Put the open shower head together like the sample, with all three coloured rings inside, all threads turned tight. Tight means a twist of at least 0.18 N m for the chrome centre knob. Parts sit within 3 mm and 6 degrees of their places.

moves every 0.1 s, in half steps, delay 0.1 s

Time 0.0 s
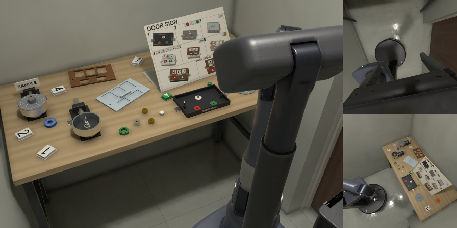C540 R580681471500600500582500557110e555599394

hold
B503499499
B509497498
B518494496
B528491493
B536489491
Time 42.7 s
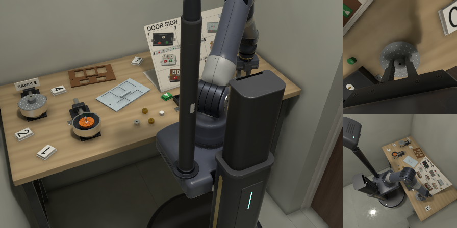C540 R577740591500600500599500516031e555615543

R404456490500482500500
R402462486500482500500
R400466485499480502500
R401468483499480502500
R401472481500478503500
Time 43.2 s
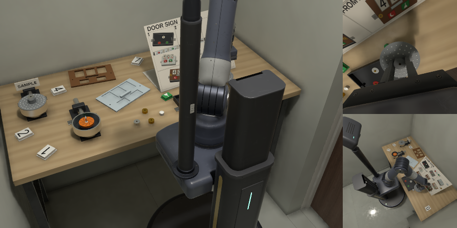C540 R550730587501600500594499534031e540607533

R399474477500478503500
R400474475500476500500
R399476472500476500500
R400478468499476502500
R401478466499474502500
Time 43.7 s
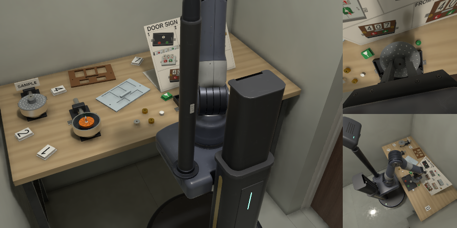C540 R523723580501600500584499554031e530603522

R401480466500474503500
R401482463499474502500
R401484459499474502500
R404484459499472502500
R405486457499472502500
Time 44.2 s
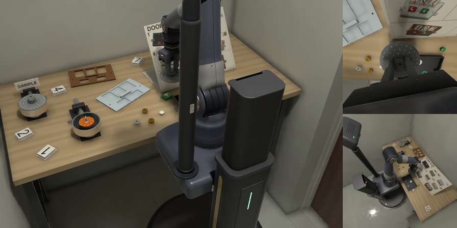C540 R496718570501600500568500573031e524602515

R404486456500474503500
R403488453500474503500
R406490450499474502500
R408492449499474502500
R408492446499474502500
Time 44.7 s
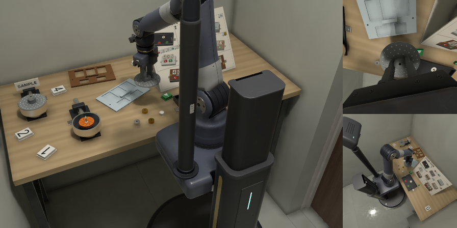C540 R470715556500600500548500588031e517602512

R412494444500476500500
R411498442500476500500
R413500440499476502500
R414500438499478502500
R414502434499478502500
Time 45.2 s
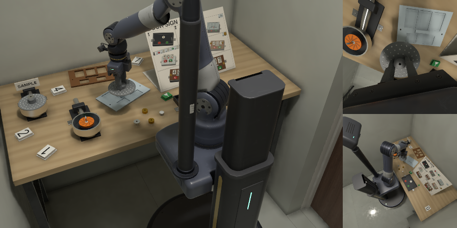C540 R446715540501600501527499596031e506605510

R417506433499480502500
R421510431499482502500
R424514431499482502500
R430522433499484502500
R438528436499486502500
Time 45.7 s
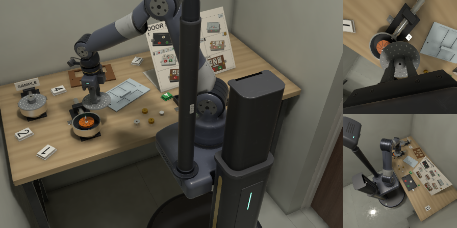C540 R425718521500600500510500600031e492610506

R456532451500490500500
R477530471
R491518489
R500506497499500502500
hold
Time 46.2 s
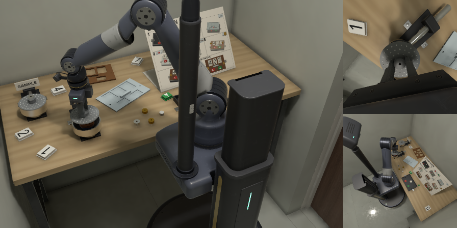C540 R418725514500600500505500600031e484614504

R502498501
hold
hold
R503498502
hold
R504498501
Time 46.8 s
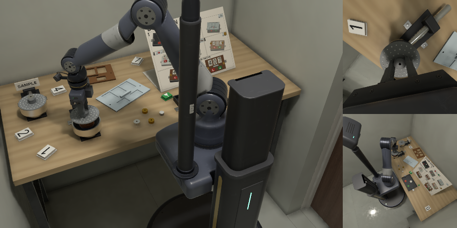C540 R418725514500600500505500600031e484614504

hold
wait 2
R502500501
R502504501
R500508500
R501510498
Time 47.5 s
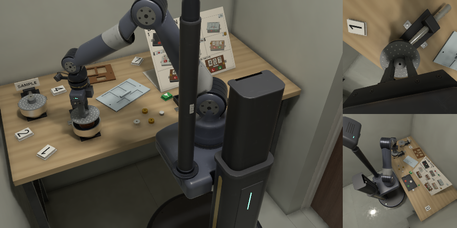C540 R418726514500600500505500600031e484615504

R503510500
R504510501
R502510501
R502510501
R503510500
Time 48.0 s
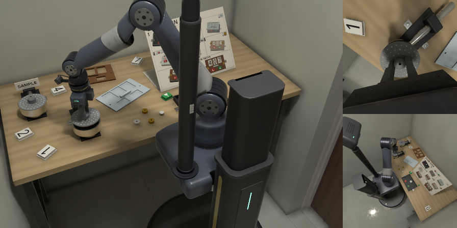C540 R418729514500600500505500600031e482616505

R503508500
R501508498
R502510501
R502510501
R502510501
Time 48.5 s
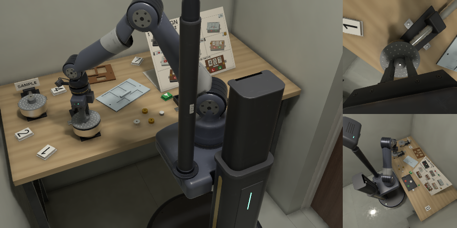C540 R418732514500600500505500600031e481617505

R503506500
hold
hold
hold
R500498500500500500510
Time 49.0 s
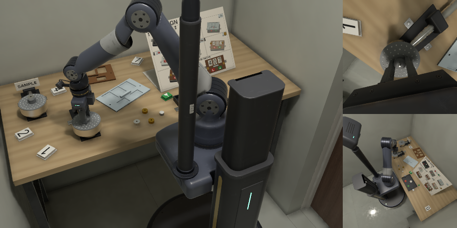C540 R418733514500600500505500600031e480617505

hold
hold
hold
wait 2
R503474500
R509450501
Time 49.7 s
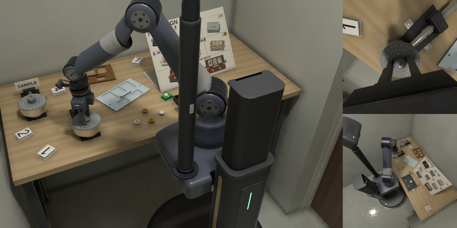C540 R418731514500600500505500600041e481616505

R535448510500504500500
R563462518500510500500
R580486523500514500500
R589512524500516500500
R590528525500516500500
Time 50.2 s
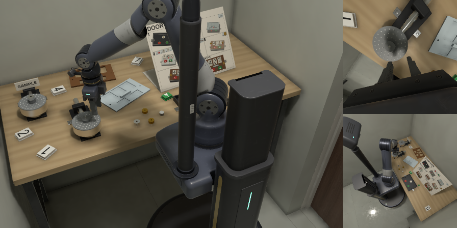C540 R435725519500600500515500599041e495608505

R587532526500516500500
R587536526500516500500
R586540524500516500500
R578544521501512498500
R569544520501510498500
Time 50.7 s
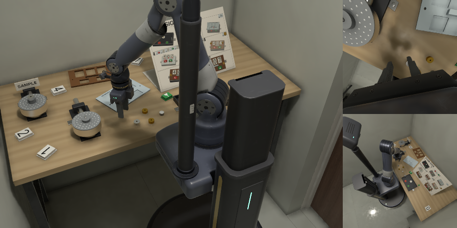C540 R457735525500600500529500596041e502606509

R550540513
R531534508500502500500
R515518503
hold
hold
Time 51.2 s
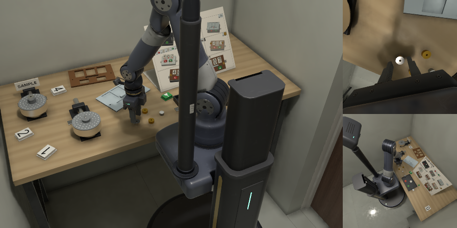C540 R465742527500600500531500595041e499607512

hold
R503516500500500500497
R506530499
R506530499
R503522500
R502512501
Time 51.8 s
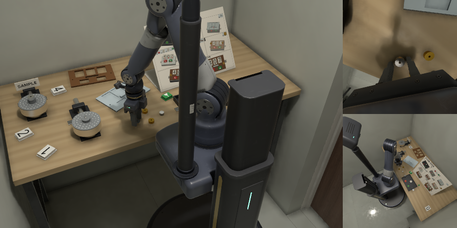C540 R466748527500600500531500595038e494611515

hold
hold
hold
R501500498500500500462
hold
hold
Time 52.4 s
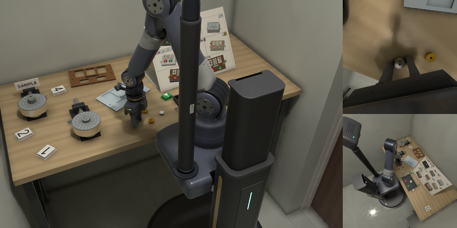C540 R466749527500600500531500595029e493611515

R502498501
hold
hold
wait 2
R494470498500498500500
R483440496500496500500
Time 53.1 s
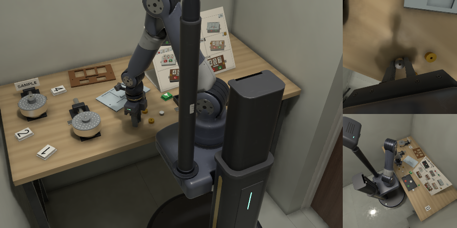C540 R465746527500600500531500595026e495610514

R458428487500492500500
R431432480500486500500
R414442476500482500500
R408452474499482502500
R405460474499482502500
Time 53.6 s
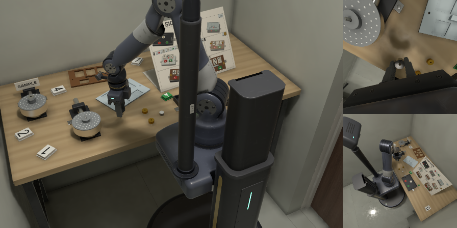C540 R446730522500600500518500598026e499607507

R404464473500482500500
R404472473500484500500
R408482474499488502500
R430498482499492502500
R452510488
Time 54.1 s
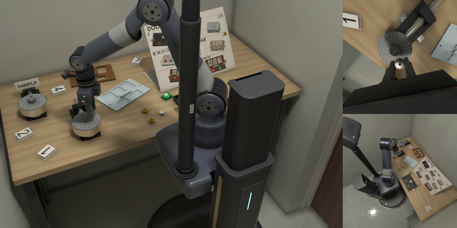C540 R421724515500600500505500600026e487613504

R477510494
hold
hold
hold
hold
R503502500
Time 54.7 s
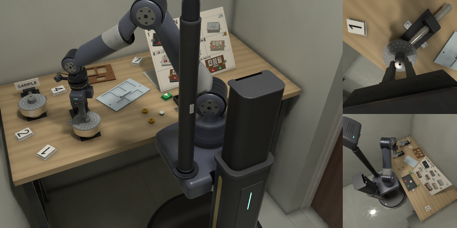C540 R418726514500600500505500600026e484614504

R503506500
R502508501
R502510501
R502510501
R503510500
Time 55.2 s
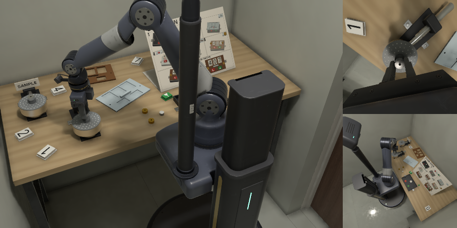C540 R418728514500600500505500600026e483615504

R503508500
hold
hold
R502500501500542500500
R502500501500584500500
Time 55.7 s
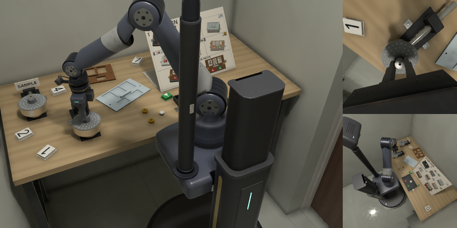C540 R418729514500600500509500600026e482616505

R502500501500598500500
R502500501500600500500
R502500501500600500500
R502500501500598500500
R502500501500598500500
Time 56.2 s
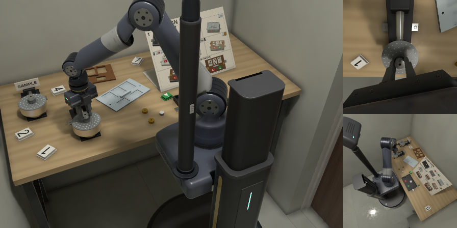C540 R418729514500600500585500552026e482616505

R502500501500600500500
R502500501500602500500
R502500501500600500500
R502500501500600500500
R502500501500600500500
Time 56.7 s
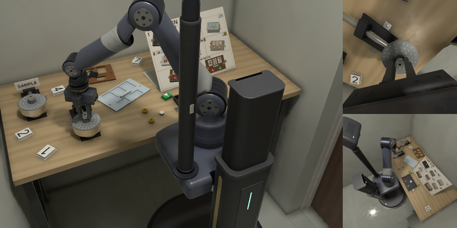C540 R418729514500600500592500461026e482616505

R502500501500598500500
R502500501500600500500
R502500501500600500500
R502500501500592500500
R502500501500558500500
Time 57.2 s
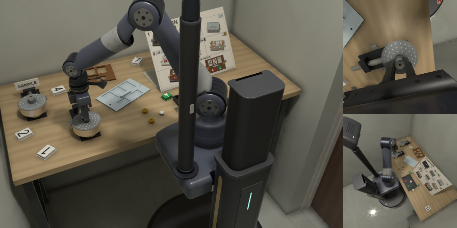C540 R418729514500600500524500403026e482616504

R502500501500522500500
hold
hold
R502500501500500500510
R502500501500500500508
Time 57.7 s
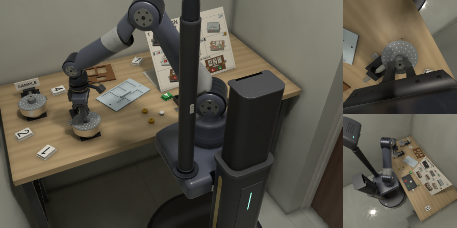C540 R418729514500600500506500400028e482616504

hold
hold
R501498498500492500500
R501498498500454500500
R503500500500414500500
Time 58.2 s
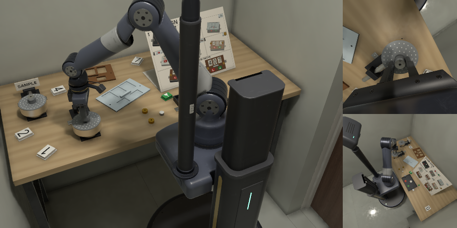C540 R418729514500600500521500402034e482616504

R503500500500396500500
R502498501500392500500
R502498501500392500500
R502498501500390500500
R503498500500390500500
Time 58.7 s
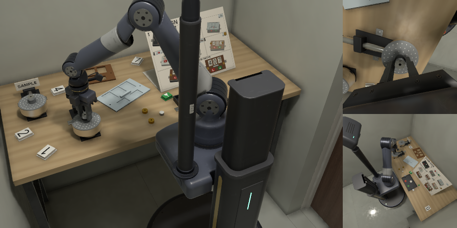C540 R418729514500600500594500466034e482616504

R503498500500392500500
R503500500500392500500
R502500501500390500500
R502498501500392500500
R502498501500392500500
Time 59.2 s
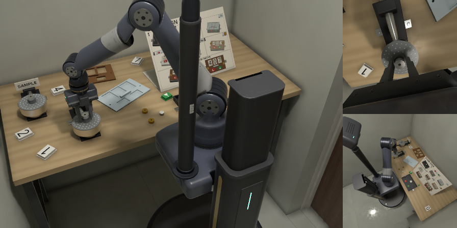C540 R418729514500600500578500563034e482616504

R503498500500390500500
R503500500500392500500
R500500500500392500500
R500498500500392500500
R502498501500392500500
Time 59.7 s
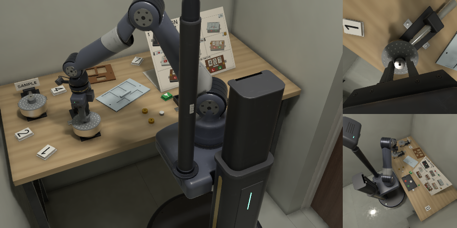C540 R418729514500600500486500599034e482616505

R503498500500392500500
R503500500500392500500
R503498500502390501500
R502498501502392501500
R502498501500392500500
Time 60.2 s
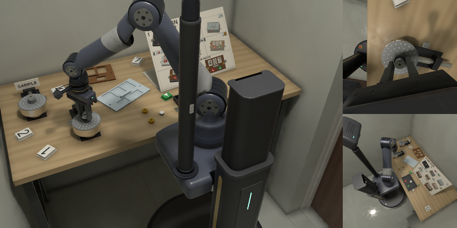C540 R418729514500600500408500539034e482616505

R502500501500392500500
R503500500500392500500
R503498500500392500500
R501498498500390500500
R502498501502390501500
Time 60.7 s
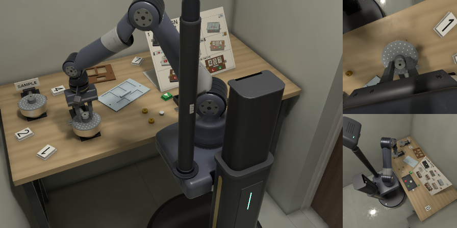C540 R418729514500600500419500441034e482616505

R502500501502400501500
R503498500500436500500
R503498500500478500500
hold
hold
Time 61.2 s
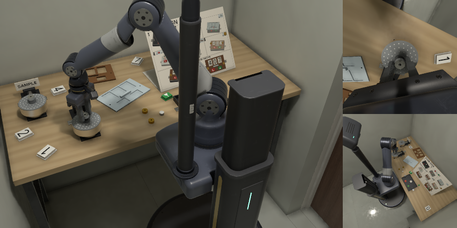C540 R418729514500600500456500410034e482616504

R500500500500502500466
hold
hold
R503498500
R503498500500506500500
R503498500500544500500
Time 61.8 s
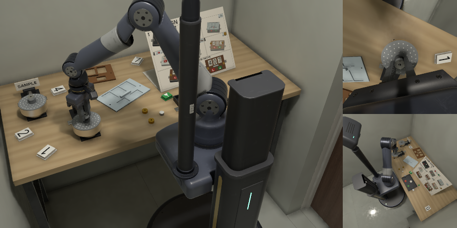C540 R418729514500600500455500411025e482616504

R503498500500586500500
R503498500499606502500
R503498500499610502500
R503498500500608500500
R503498500500606500500
